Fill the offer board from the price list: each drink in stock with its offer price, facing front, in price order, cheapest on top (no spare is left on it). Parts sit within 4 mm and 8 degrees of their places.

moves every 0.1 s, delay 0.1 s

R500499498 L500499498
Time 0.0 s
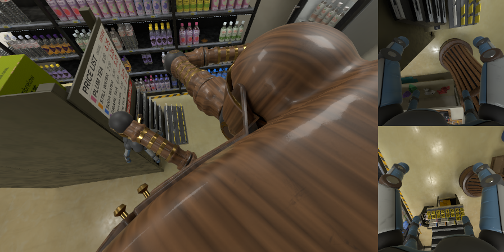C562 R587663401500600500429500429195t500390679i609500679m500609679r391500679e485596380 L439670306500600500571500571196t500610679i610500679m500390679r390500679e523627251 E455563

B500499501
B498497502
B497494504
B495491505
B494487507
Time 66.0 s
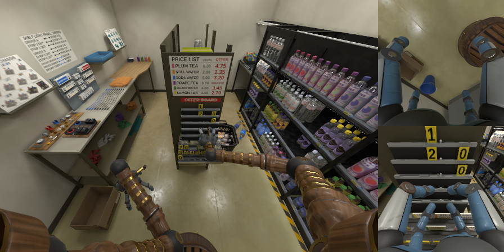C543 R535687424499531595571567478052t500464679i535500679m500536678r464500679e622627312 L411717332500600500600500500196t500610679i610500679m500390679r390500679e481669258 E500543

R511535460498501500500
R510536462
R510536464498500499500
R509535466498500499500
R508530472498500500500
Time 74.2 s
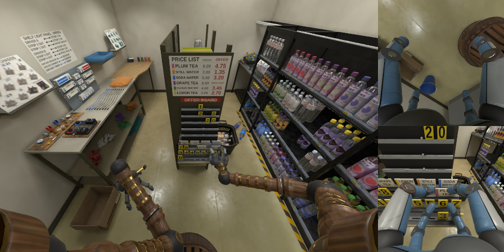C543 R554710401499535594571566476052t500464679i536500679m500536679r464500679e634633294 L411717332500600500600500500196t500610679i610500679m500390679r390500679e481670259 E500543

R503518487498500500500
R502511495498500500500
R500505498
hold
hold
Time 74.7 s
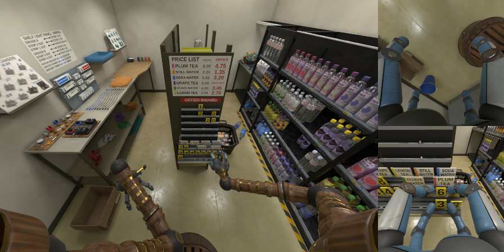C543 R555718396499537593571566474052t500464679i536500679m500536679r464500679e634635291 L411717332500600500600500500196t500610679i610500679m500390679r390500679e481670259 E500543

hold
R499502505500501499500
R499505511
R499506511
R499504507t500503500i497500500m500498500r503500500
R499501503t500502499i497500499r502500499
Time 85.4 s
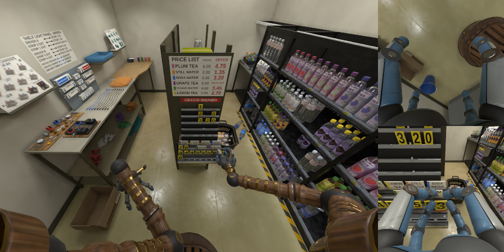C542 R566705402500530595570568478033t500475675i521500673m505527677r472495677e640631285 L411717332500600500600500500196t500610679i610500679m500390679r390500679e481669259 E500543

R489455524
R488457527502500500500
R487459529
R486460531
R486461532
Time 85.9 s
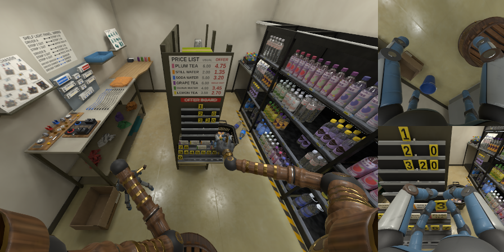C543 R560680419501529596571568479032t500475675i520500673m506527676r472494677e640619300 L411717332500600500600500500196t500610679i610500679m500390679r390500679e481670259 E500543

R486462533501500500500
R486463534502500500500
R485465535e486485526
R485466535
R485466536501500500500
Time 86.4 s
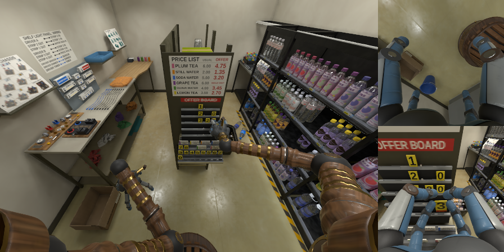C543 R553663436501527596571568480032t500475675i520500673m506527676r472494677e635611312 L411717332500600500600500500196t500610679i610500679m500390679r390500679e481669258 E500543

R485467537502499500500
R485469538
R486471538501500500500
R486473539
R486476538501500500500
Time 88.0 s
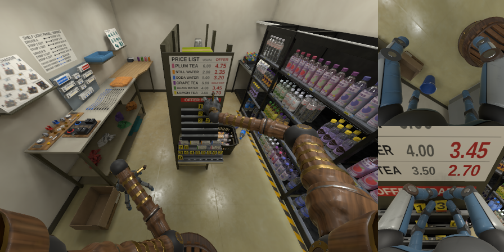C543 R541640474500523597571569483032t500475675i520500673m506527676r472494677e613595336 L411717332500600500600500500196t500610679i610500679m500390679r390500679e481669258 E500543

R501503500499500504500
R500503501499500503500
R499503501
R499504500
R499505498
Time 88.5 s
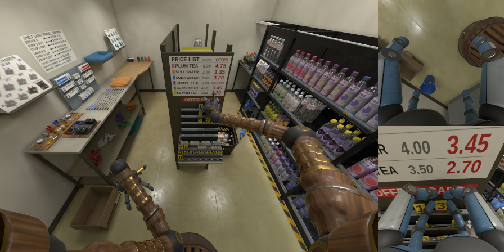C543 R542642475499524597568572482032t500475675i520500673m506527676r472494677e613597335 L411717332500600500600500500196t500610679i610500679m500390679r390500679e481669258 E500543

R499506498
R499506498
R499504499
hold
Rm494492496
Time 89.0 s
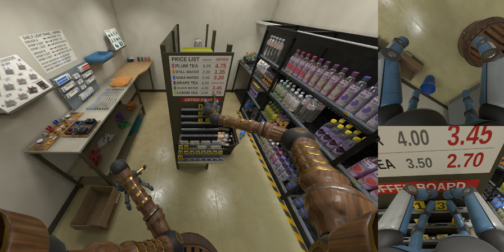C543 R542645475499524597568572482032t500475675i520500673m506526676r472494677e613599335 L411717332500600500600500500196t500610679i610500679m500390679r390500679e481669258 E500543

hold
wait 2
R498498498
hold
hold
R499499499
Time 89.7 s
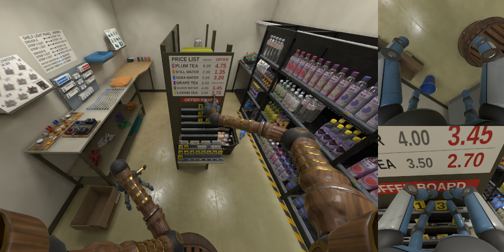C543 R541645475499524597568572482032t500475675i520500673m506526676r472494677e612599335 L411717332500600500600500500196t500610679i610500679m500390679r390500679e481669258 E500543

Rm496492497r509504496
R499498498t500499500i501500500m496494497r507504496
Rt500495502i508500503m496501500r500504499
R499497495t500490503i514500505m496508502r494504502
R499495492t500493504i511500505m496507503
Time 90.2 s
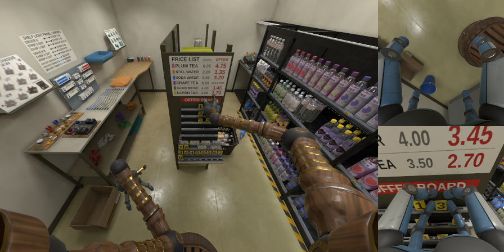C543 R541645475499524597568572482036t500472676i524500675m506527676r471495676e613599335 L411717332500600500600500500196t500610679i610500679m500390679r390500679e481669258 E500543

R497498486t500494502i509500503m495509502r493505502
R492503481m497505501r496503501
R485511475499500499500m498503500
R479519471498500499500
R474525468
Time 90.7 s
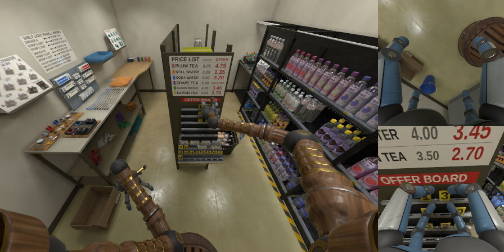C543 R537648465499526597568571482052t500464679i535500679m500536679r464500679e615600333 L411717332500600500600500500196t500610679i610500679m500390679r390500679e481669258 E500543

R472527467499500500500
R471528468498500499500
R472529469
R472530468
R472530469499500500500
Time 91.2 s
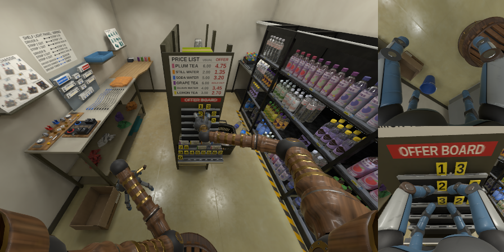C543 R523664448499528596569570480052t500464679i536500679m500536679r464501679e610611331 L411717332500600500600500500196t500610679i610500679m500390679r390500679e481669258 E500543

R471530469498500499500
R472530470498500499500
R472530470
R472531471499500500500
R471531471498500500500
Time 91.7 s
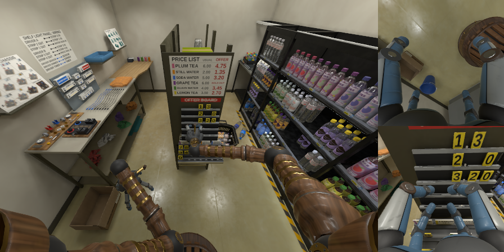C543 R508681432499531595569569478053t500464679i536500679m500536679r464501679e601623329 L411717332500600500600500500196t500610679i610500679m500390679r390500679e481669258 E500543

R472531471498500499500
R473532471
R472533472499500499500
R472533473498500499500
R473533473
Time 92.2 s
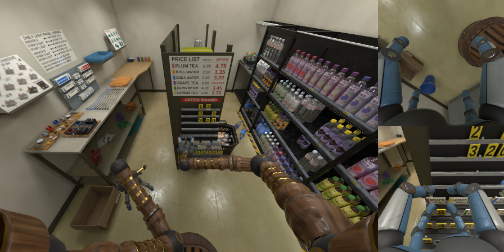C543 R491701416500534594570567476053t500464679i536500679m500536679r464501679e584637326 L411717332500600500600500500196t500610679i610500679m500390679r390500679e481669258 E500543

R476530477498500500500
R480525482
R487518489499500500500r500499500
R492513494498500500500
R497507498
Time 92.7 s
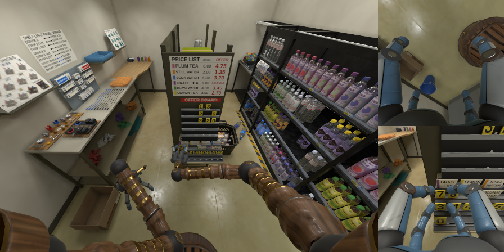C543 R482713408500536593570566474053t500464679i536500679m500536679r464500679e575643323 L411717332500600500600500500196t500610679i610500679m500390679r390500679e482669258 E500543

hold
hold
hold
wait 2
R501499499
hold
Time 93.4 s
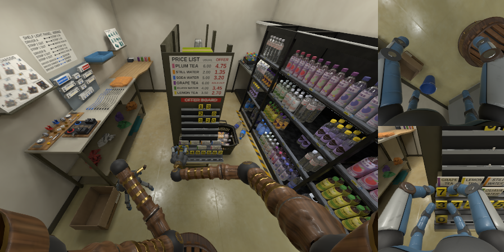C543 R481714408500537593570566474053t500464679i536500679m500536679r464500679e573643322 L411717332500600500600500500196t500610679i610500679m500390679r390500679e481669258 E500543

R501500499
hold
hold
R500502505500500499500
R501505511
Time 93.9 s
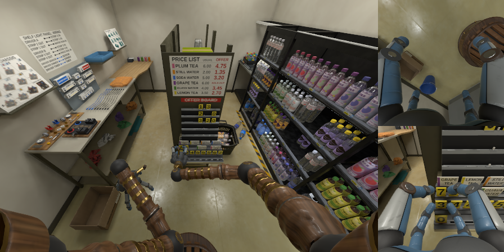C543 R482715408500537593571566474053t500464679i536500679m500536679r464500679e573643322 L411717332500600500600500500196t500610679i610500679m500390679r390500679e481669258 E500543

R501505511
R501504507t500502500i497500500m500498500r502500500
R500502502t500504500i496500500m500496500r504500500
Rt500505500i495500500m500496500r505500500
R501500499t500505500i495500500m500501500r505500500
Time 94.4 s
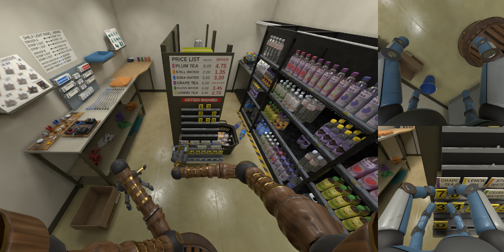C543 R482718412500537593571565473047t500467679i533500679m500534679r466500679e571643323 L411717332500600500600500500196t500610679i610500679m500390679r390500679e481669258 E500543

Rt500505500i495500500r500501500
R500500499t500501499i497500498m500497499r504501498
R500500499t500502498i494500497m500492498r507501497
R500499497503500500500r507501497
R500495496505500500500t500503499i496500498m499491497r508501497
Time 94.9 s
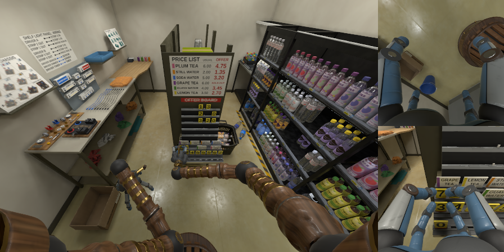C543 R482718412500537593571565474041t500472677i526500677m501533679r469499678e571643323 L411717332500600500600500500196t500610679i610500679m500390679r390500679e481669258 E500543

R500490496505500500500t500502499i497500498m498491496r508502496
R501486496504500500500t500503499i497500498m498491496r509503496
R501479498t500503499i496500498m497490496r509503496
R502472500502500500500t500503499i496500499m496490496r510504496
R505462502t500502498i496500498m496489495r510504495
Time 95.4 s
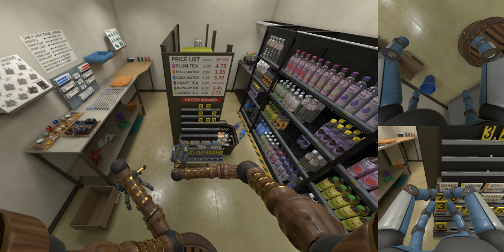C543 R482710411500531595571567478034t500476676i521500674m504529677r472495677e572643323 L411717332500600500600500500196t500610679i610500679m500390679r390500679e481669258 E500543

R509456504t500502499r510505496
R513454508501500500500i498500499m495489495r510505495
R518456511502500500500
R523460515r509506496
R527465518502500500500
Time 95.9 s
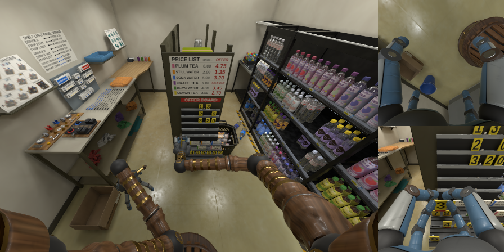C543 R489687415500529596571567480030t500478675i517500673m505528677r473494676e584634328 L411717332500600500600500500196t500610679i610500679m500390679r390500679e481669258 E500543

R530470522
R532475524
R534481527501500500500
R535486528502500500500
R535492530
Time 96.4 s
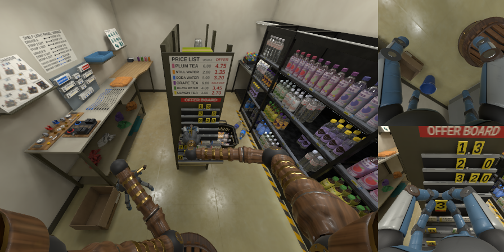C543 R506674429500527596571568481030t500478675i517500673m505528677r473494676e599624330 L411717332500600500600500500196t500610679i610500679m500390679r390500679e481669258 E500543

R534497532501500500500
R532504534501500500500
R528510533501500500500
R520513528501500500500
R512513522501500500500
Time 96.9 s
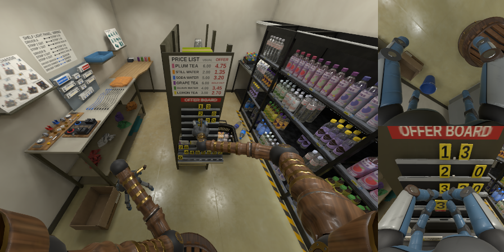C543 R523676447500525597571568482030t500478675i517500673m505528677r473494676e606619329 L411717332500600500600500500196t500610679i610500679m500390679r390500679e481669258 E500543

R504511514501500500500
R500507508501500500500
R499504502
hold
hold
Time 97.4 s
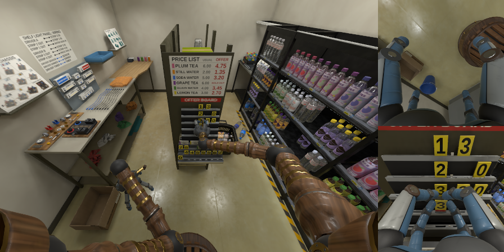C543 R525681453500523597571568483030t500478675i517500673m505528677r473494676e603621330 L411717332500600500600500500196t500610679i610500679m500390679r390500679e481669258 E500543

hold
hold
hold
R499498499
R498498499
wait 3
R499502499500500499500
